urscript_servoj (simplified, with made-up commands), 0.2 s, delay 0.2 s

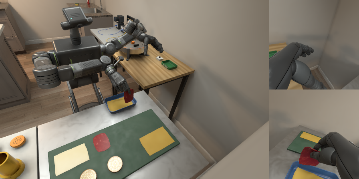R joints 112 -1 -93 106 -143 88 -61, 484 174 116, 41 34 -85, 91 -7 41, 0, tips 16 51 123, 16 65 126, 7 46 64, -10 43 56, -22 42 51. L joints 50 110 5 138 74 -94 130, 373 413 280, 74 -7 -67, -19 -98 -11, 96, tips 15 12 123, 21 -106 124, 4 -106 125, -13 -107 122, -28 -104 102. Torso joints 182. Base. Camera 1002 -112 643, -64 41 -65, 49 87 6
right: servoj([1.9596, -0.0215, -1.6238, 1.8511, -2.4959, 1.5412, -1.0651])
right: rq_move(255)
right: set_thumb([0.016, 0.051, 0.123])
right: set_index([0.016, 0.065, 0.126])
right: set_middle([0.007, 0.046, 0.064])
right: set_ring([-0.010, 0.043, 0.056])
right: set_little([-0.022, 0.042, 0.051])
left: servoj([0.8659, 1.9181, 0.0841, 2.4148, 1.2982, -1.6354, 2.2694])
left: rq_move(0)
left: set_thumb([0.015, 0.012, 0.123])
left: set_index([0.021, -0.106, 0.124])
left: set_middle([0.004, -0.106, 0.125])
left: set_ring([-0.013, -0.107, 0.122])
left: set_little([-0.028, -0.104, 0.102])
set_torso([0.182])
set_base([0.000, 0.000, 0.0000])

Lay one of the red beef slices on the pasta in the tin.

right: servoj([1.9040, -0.0294, -1.6760, 1.8579, -2.5611, 1.5454, -1.0237])
right: rq_move(254)
right: set_thumb([0.017, 0.067, 0.116])
right: set_index([0.019, 0.043, 0.118])
right: set_middle([0.007, 0.045, 0.063])
right: set_ring([-0.011, 0.042, 0.056])
right: set_little([-0.021, 0.041, 0.052])
left: servoj([0.8653, 1.9170, 0.0826, 2.4157, 1.2965, -1.6353, 2.2703])
set_base([0.000, 0.000, 0.0002])
